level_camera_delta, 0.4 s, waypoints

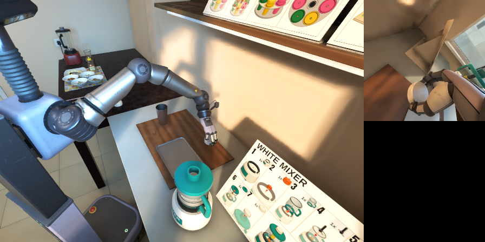R 129 602 614, 0 100 0, 32 0 -95, 43, tips 13 10 104, 21 65 105, 5 65 105, -8 36 47. Base. Camera 726, 0 62 78, 100 1 0

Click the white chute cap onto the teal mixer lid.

R474418426499537501485t502524495i498487498m500488497r500500500 B500500500
